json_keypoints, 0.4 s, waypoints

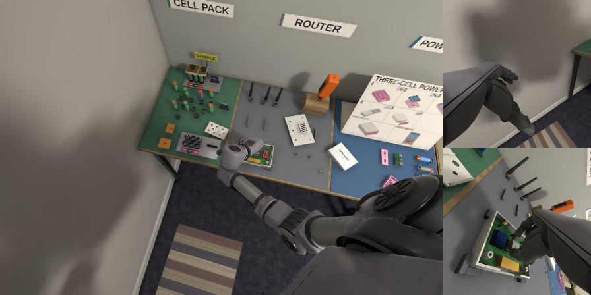R 348 -360 33, -32 -24 -92, 37 -92 11, 6, tips 15 32 124, 22 61 125, 5 45 63, -12 43 55, -28 40 51. L 195 293 218, 22 -20 -96, -89 -45 -11, 96, tips 15 12 123, 26 -105 124, 5 -106 125, -16 -106 122, -40 -102 103. Base. Camera 202 -37 909, 27 -24 -93, -66 -75 0
{"right": {"points": [386.8, -331.1, 142.9, 343.3, -347.7, 31.6, 352.9, -371.4, 34.3], "thumb": [14.6, 32.2, 124.0], "index": [21.7, 60.6, 125.0], "middle": [5.0, 45.3, 62.9], "ring": [-11.8, 43.1, 55.4], "little": [-27.7, 39.9, 50.8]}, "left": {"points": [169.4, 317.0, 332.3, 144.0, 267.1, 211.3, 247.0, 319.0, 223.9], "thumb": [15.0, 12.0, 123.1], "index": [25.9, -105.4, 124.4], "middle": [5.0, -106.2, 125.3], "ring": [-16.1, -106.3, 121.7], "little": [-39.7, -102.0, 103.2]}, "base": [0.0, 0.0, 0.000]}

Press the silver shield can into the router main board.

{"right": {"points": [387.2, -331.3, 137.3, 344.7, -350.6, 26.3, 352.2, -369.0, 28.4], "thumb": [18.9, 48.3, 118.4], "index": [20.2, 44.6, 119.0], "middle": [5.0, 44.5, 63.7], "ring": [-11.6, 42.7, 55.6], "little": [-27.5, 40.0, 50.8]}, "left": {"points": [169.4, 316.9, 332.3, 144.0, 267.0, 211.3, 247.0, 318.9, 223.9]}}
